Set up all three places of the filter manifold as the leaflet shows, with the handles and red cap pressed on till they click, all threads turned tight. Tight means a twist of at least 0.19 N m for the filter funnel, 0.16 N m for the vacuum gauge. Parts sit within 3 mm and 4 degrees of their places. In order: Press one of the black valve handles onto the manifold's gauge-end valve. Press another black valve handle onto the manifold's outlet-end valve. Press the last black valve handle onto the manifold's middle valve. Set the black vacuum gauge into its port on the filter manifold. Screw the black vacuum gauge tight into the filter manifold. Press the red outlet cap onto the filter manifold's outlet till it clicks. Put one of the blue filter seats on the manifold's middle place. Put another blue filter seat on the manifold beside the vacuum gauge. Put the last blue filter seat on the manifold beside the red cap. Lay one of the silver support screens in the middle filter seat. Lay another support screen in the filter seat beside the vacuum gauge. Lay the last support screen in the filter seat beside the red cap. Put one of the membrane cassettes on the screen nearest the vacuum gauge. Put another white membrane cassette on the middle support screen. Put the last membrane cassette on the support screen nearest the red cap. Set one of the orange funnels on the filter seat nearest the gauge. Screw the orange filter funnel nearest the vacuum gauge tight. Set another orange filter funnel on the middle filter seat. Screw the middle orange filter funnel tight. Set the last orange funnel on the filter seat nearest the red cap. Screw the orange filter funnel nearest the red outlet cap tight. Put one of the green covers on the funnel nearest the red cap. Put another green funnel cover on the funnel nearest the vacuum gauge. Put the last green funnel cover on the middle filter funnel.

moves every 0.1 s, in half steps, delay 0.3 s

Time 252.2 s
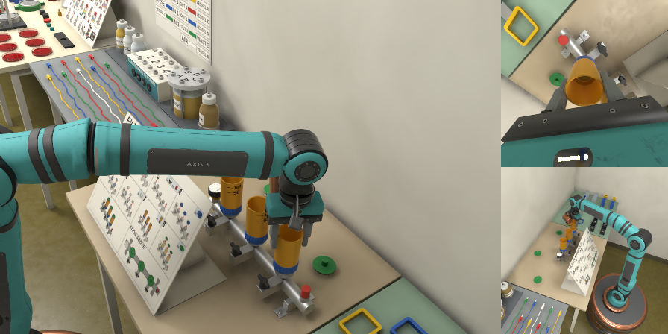C538 R529687424500600500400500497057

R499500498500638500500
R499500499500638500500
R499500497500636500500
R499500497500636500500
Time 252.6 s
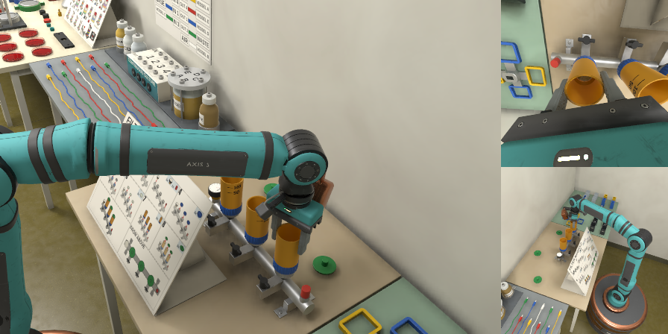C538 R529687424500600500429500570057

R498500498500638500500
R498498498500638500500
R498498498500638500500
R498498496500638500500
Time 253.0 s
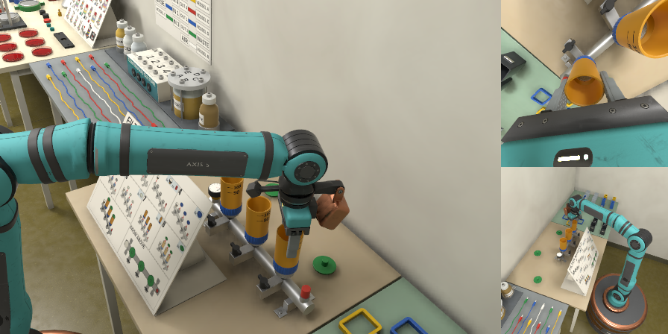C538 R529687424500600500511500599057

R498498497500638500500
R497498497500636500500
R499498497500636500500
R499498497500636500500
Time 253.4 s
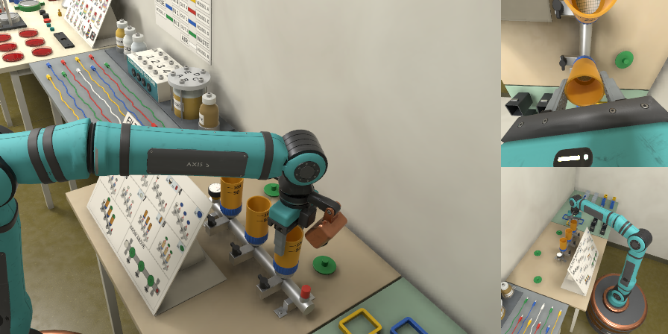C538 R529687424500600500573500568057

R498498498500638500500
R498498498500638500500
R498498499500638500500
R499498498500636500500
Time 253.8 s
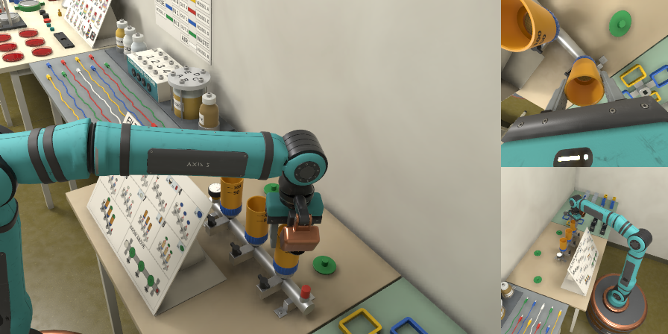C538 R529687424500600500599500485057

R498498497500616500500
R497498497500574500500
R498498499500534500511
hold
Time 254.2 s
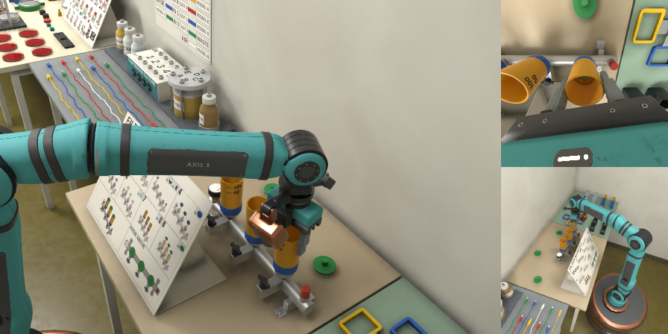C538 R529688424500600500565500424057

hold
hold
R497496497500480500500
R497496497500438500500
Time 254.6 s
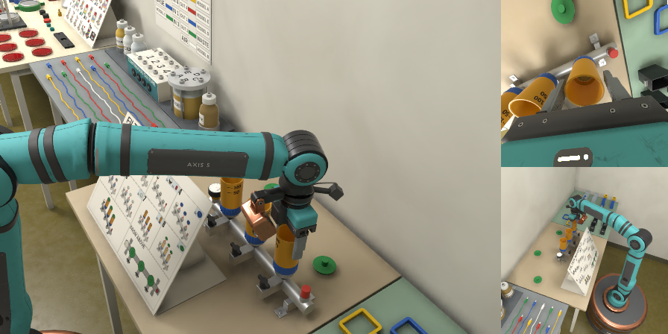C538 R529688424500600500538500407068

R497496497500398500500
R498498499500374500500
R498498499500366500500
R497498500500364500500
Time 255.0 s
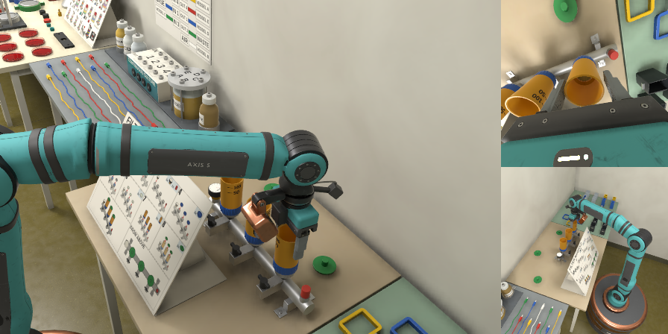C538 R529688424500600500548500412068

R497498499500362500500
R497496499502362499500
R498496498502362500500
R498496498500364500500
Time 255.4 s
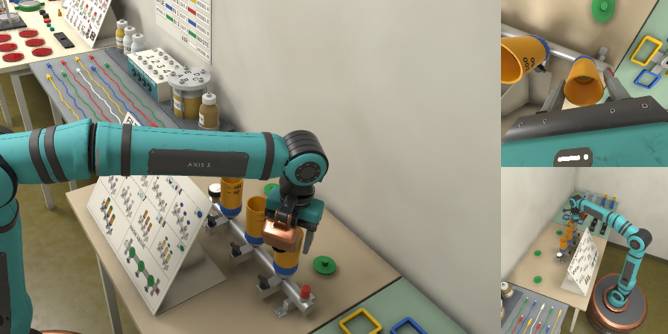C538 R529688424500600500598500479068

R496498499500364500500
R496498498500364500500
R497498497501362498500
R499498498502362499500
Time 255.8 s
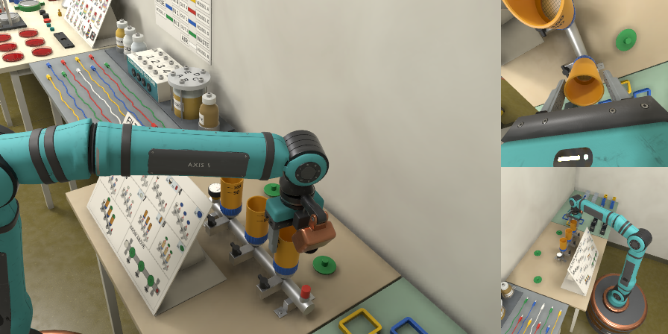C538 R529687424500600500588500548068

R497498499502362499500
R498498499500364500500
R498496498500364500500
R498496498500364500500
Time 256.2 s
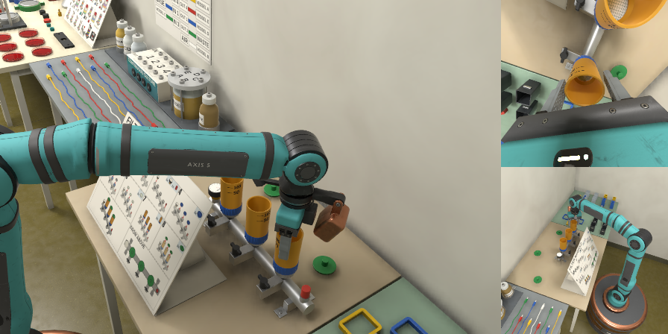C538 R529688424500600500526500597068

R498496499502362501500
R498498499502362501500
R499498499500362500500
R498498497500364500500
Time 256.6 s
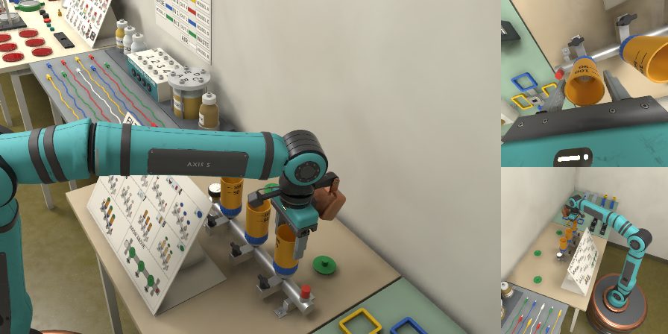C538 R529688424500600499440500580068

R497496499500364500500
R498496498500364500500
R498498498502362500500
R498498498502362500500
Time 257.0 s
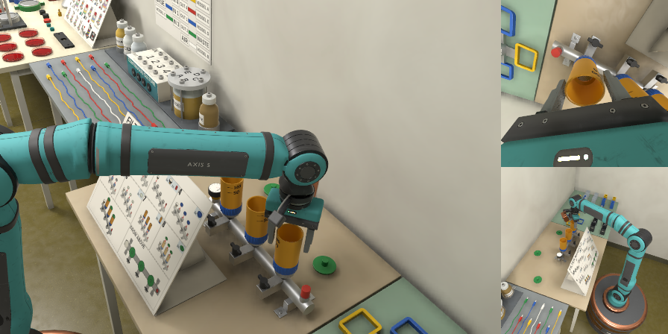C538 R529688424500600500402500521068

R498498499500362500500
R498496499500364500500
R497496500500366500500
R496498498500400500500
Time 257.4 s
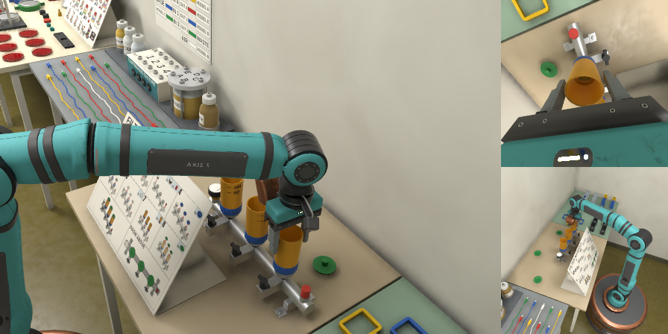C538 R529688424500600500417500444068

R497498499500442500500
hold
hold
hold
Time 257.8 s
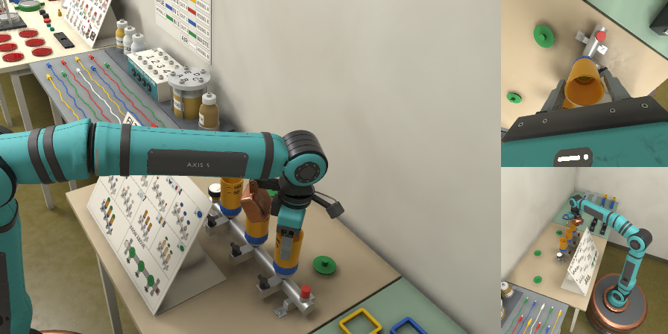C538 R529688424500600500483500402068

hold
R498498498500502500485
hold
R498498498500500500500
hold
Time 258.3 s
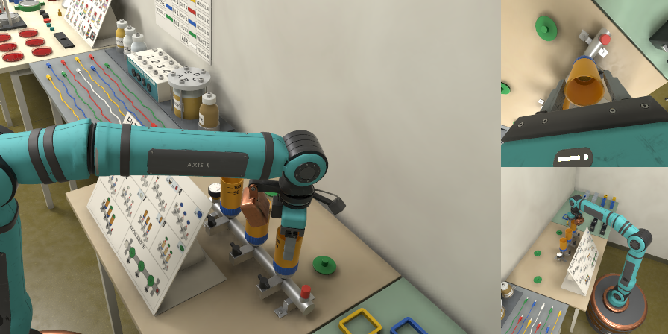C538 R529688424500600500488500401068

R498498498500516500500
R498498498500558500500
R498498498500600500500
R498498499500626500500
R497498499500634500500
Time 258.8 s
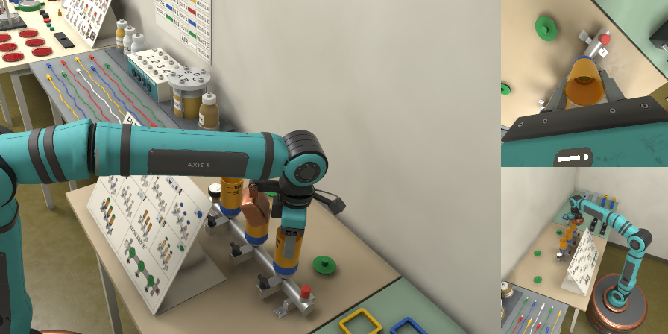C538 R529688424500600500486500401057

R497498499500636500500
R497498497500636500500
R498498499500636500500
R498498499500638500500
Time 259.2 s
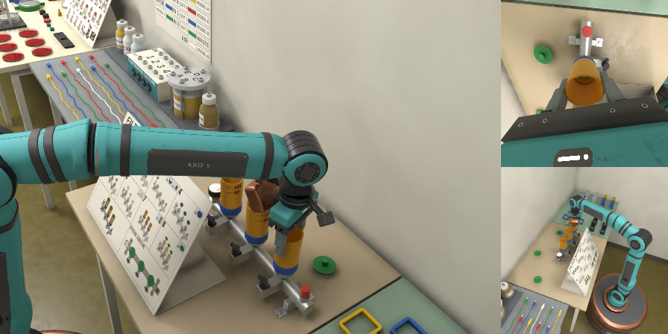C538 R529688424500600500429500429057

R498498498500638500500
R498498498500638500500
R498498498500636500500
R497498499500636500500
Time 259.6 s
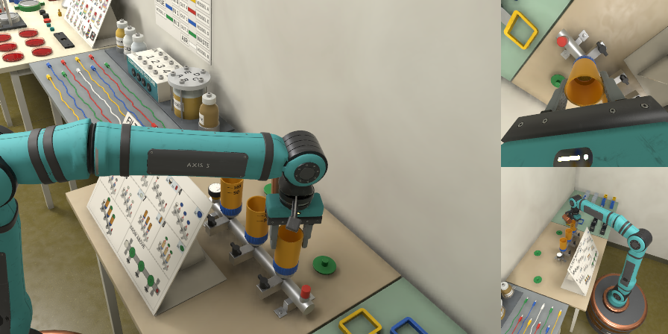C538 R529688424500600500400500502057

R499498498500636500500
R499498499500638500500
R498498499500638500500
R499498497500638500500
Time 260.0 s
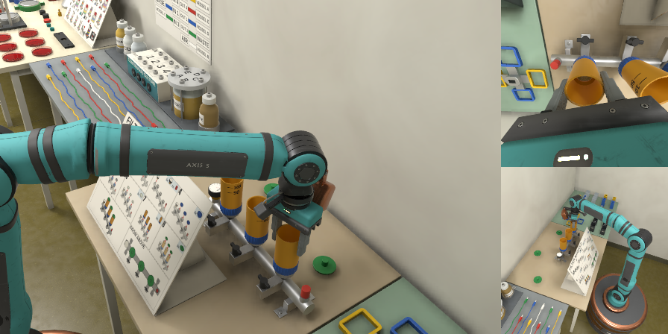C538 R529688424500600500432500574057

R498498498500638500500
R498498498500638500500
R499498498500636500500
R499498498500636500500
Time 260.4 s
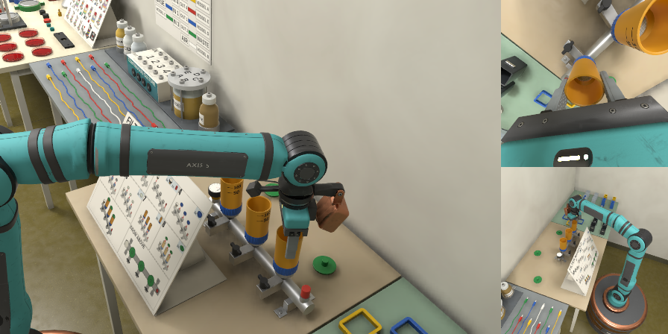C538 R529688424500600500507500600057

R499498498500636500500
R498498499500638500500
R499498497500638500500
R499498498500638500500
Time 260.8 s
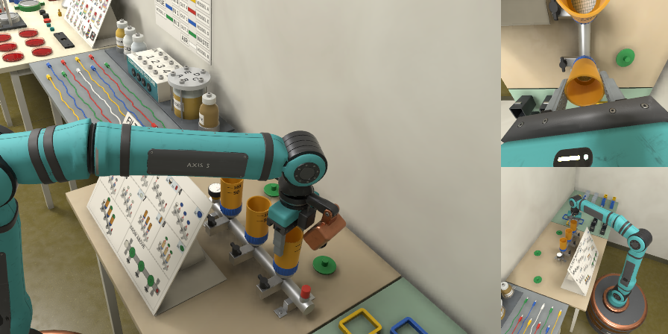C538 R529688424500600500577500564057

R498498498500638500500
R498498498500636500500
R497498497500636500500
R498498497500636500500
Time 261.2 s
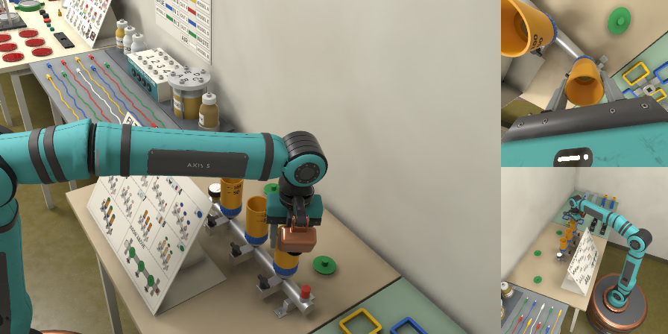C538 R529688424500600500599500489057

R497498497500606500500
R497496498500562500511
hold
hold
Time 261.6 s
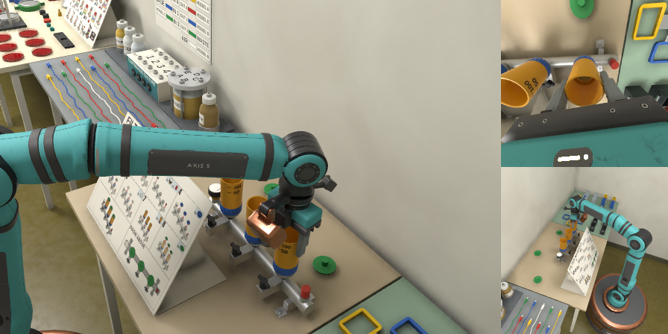C538 R529688424500600500561500421057

R498498499
R498498499500498500500
R498498499500468500500
R498498499500424500500
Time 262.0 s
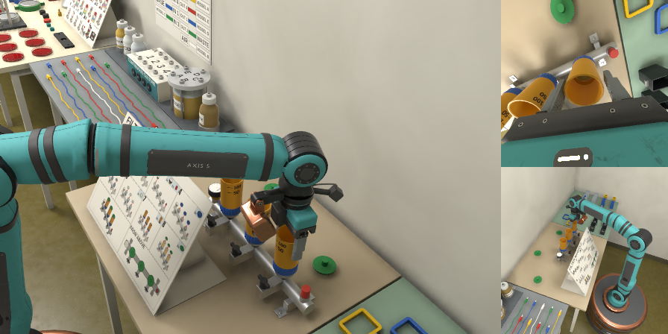C538 R529688424500600500537500407068

R498498499500388500500
R498496499500370500500
R497496497500364500500
R498496497502362499500
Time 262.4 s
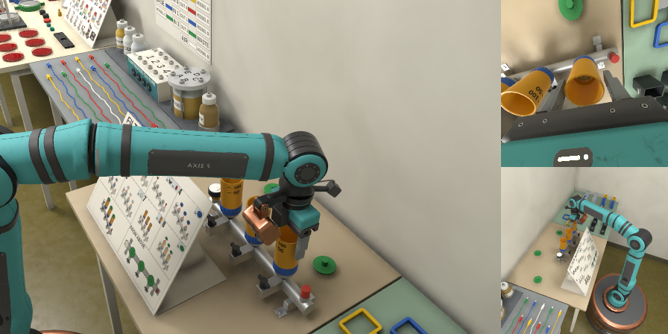C538 R529688424500600500559500419068

R496498497502362499500
R498498499500364500500
R498498500500364500500
R498498500500364500500
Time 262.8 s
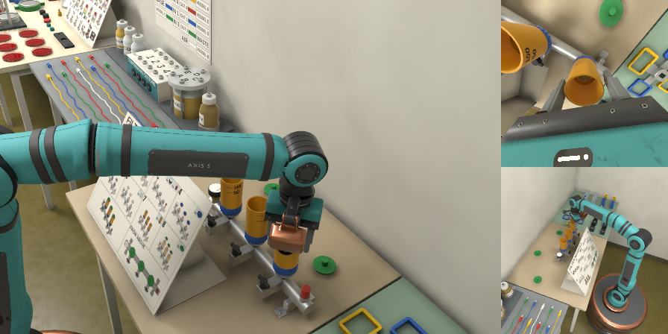C538 R529688424500600500599500486068

R498498499501362498500
R497496498501362498500
R497496497501362499500
R498496497500364500500
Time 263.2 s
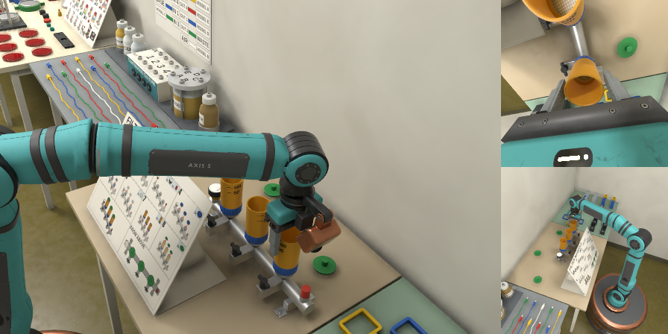C538 R529688424499600500572501569068

R499498498500364500500
R498498498500364500500
R498498498500362500500
R496496497502362500500
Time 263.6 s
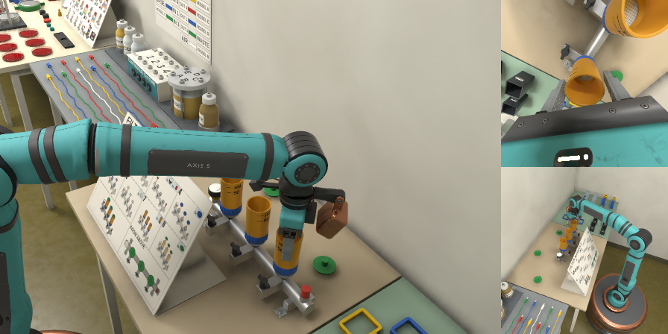C538 R529688424500600500500500600068

R498496499502362501500
R498496499502364501500
R499498499500364500500
R497498499500364500500
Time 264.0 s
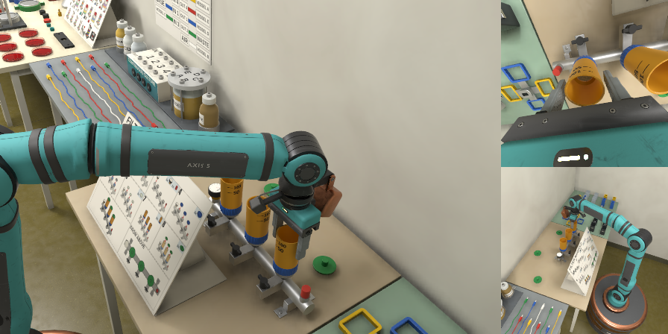C538 R529688424500600500435500576068

R497498499500362500500
R498498498500362500500
R498498498500362500500
R499498498502364500500
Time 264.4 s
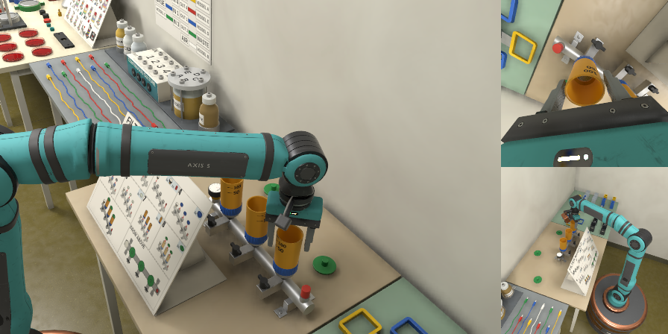C538 R529688424500600500400500505068

R498496499502364501500
R498496499500364500500
R497496500500374500500
R497498499500412500500
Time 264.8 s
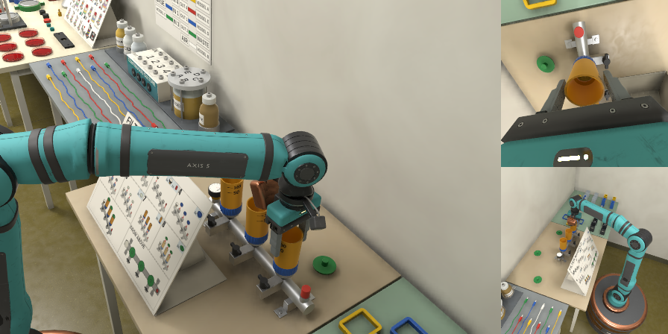C538 R529688424500600500427500431068

R497498499500454500500
hold
hold
hold
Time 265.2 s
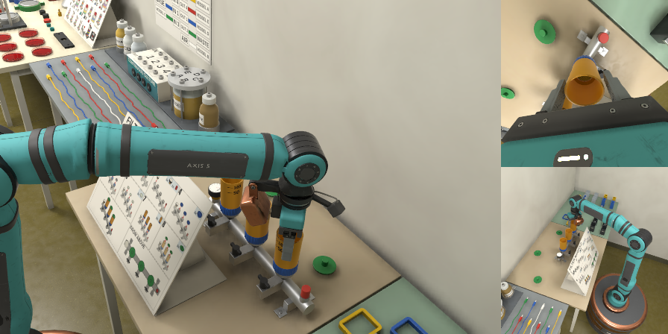C538 R529688424500600500484500401068

R498496498500500500485
hold
R498498498
hold
hold
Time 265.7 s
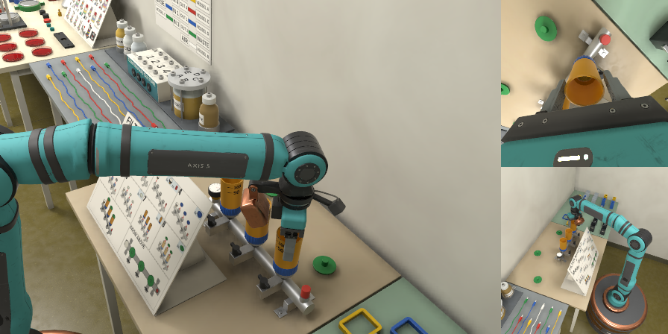C538 R529688424500600500488500401057

R498498498500528500500
R498498498500572500500
R498498498500610500500
R498498499500630500500
R497498499500636500500
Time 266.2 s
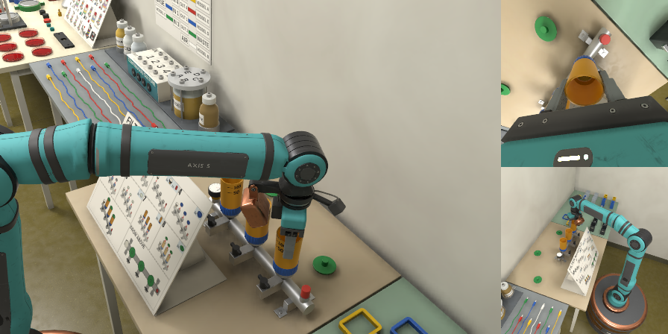C538 R529688424500600500480500402057

R497498500500636500500
R498498499500636500500
R498498499500636500500
R498498499500638500500
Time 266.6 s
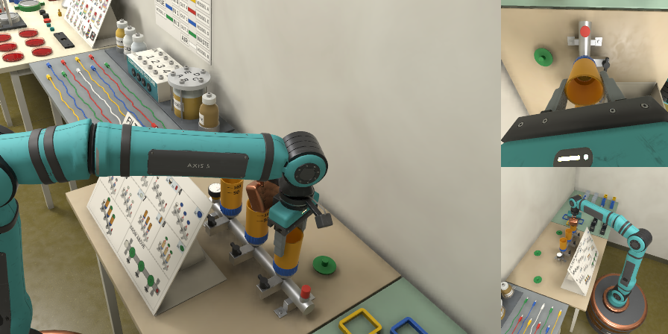C538 R529688424500600500425500434057

R498498498500638500500
R498498498500638500500
R498498499500636500500
R499498498500636500500
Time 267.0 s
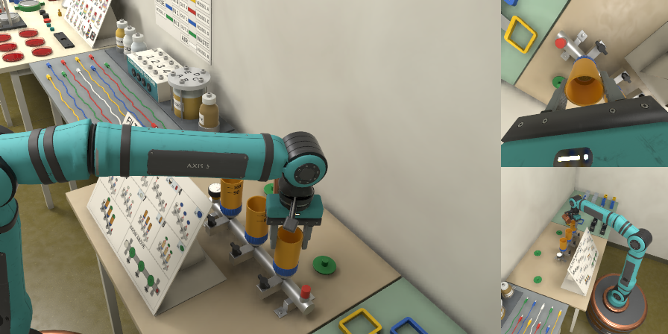C538 R529688424500600500400500508057

R499498498500638500500
R498498499500638500500
R498498499500638500500
R499498498500636500500
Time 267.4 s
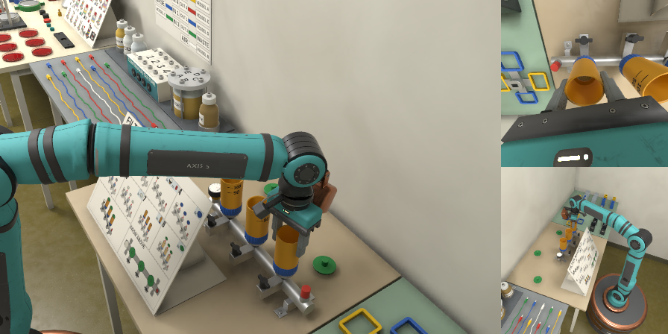C538 R529688424500600500445500583057

R498498498500636500500
R498498498500638500500
R499498498500638500500
R499498498500638500500
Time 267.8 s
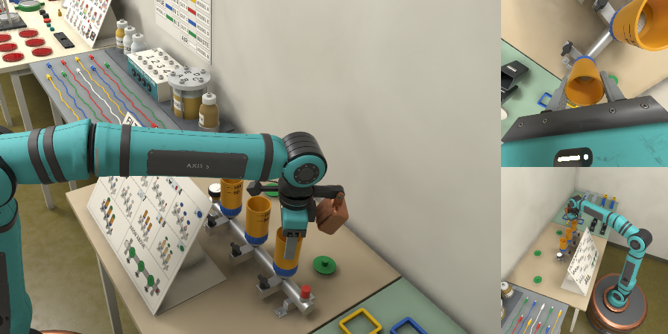C538 R529689424500600500513500599057

R499498499500636500500
R500498497500638500500
R499498497500638500500
R499498498500638500500
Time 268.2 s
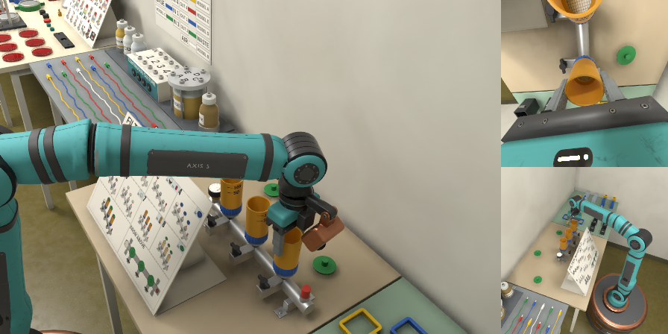C538 R529689424500600500586500551057

R498498498500636500500
R497498496500636500500
R497498497500636500500
R498498497500630500500
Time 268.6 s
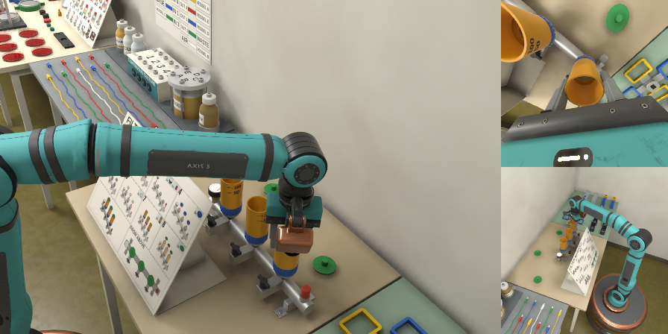C538 R529689424500600500596500473057

R497498497500594500500
R497498498500550500511
hold
hold
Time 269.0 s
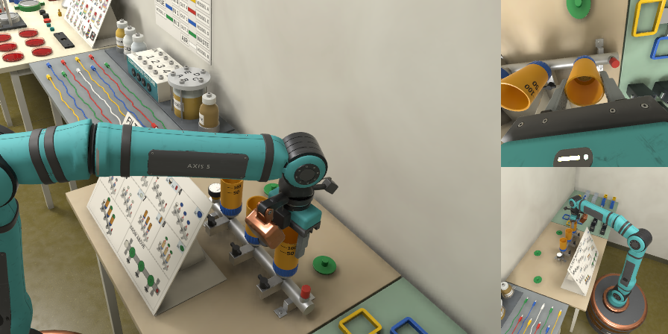C538 R529689424500600500557500418057

hold
R498496499500492500500
R498496499500454500500
R498496499500412500500
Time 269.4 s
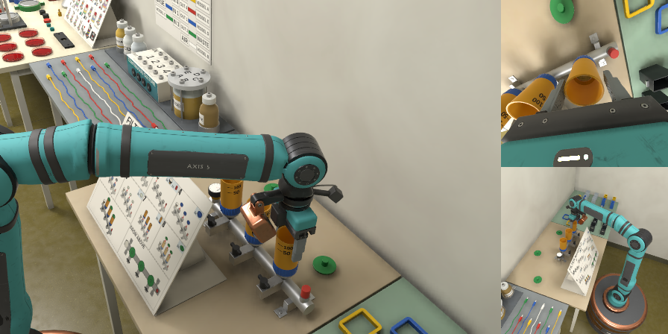C538 R529689424500600500537500407068

R498498499500380500500
R498498499500368500500
R497498497500364500500
R498498497502364499500
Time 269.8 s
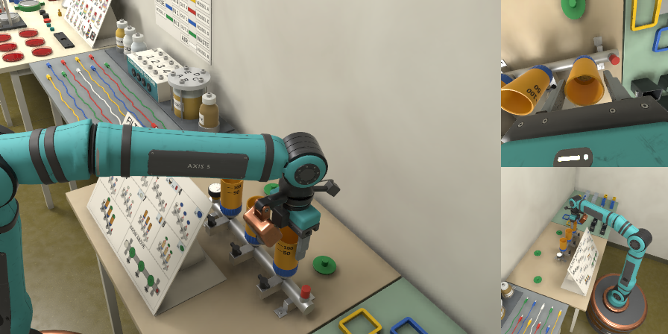C538 R529689424500600500571500429068

R497496497502362499500
R498496498500362500500
R498496500500362500500
R498498500500364500500
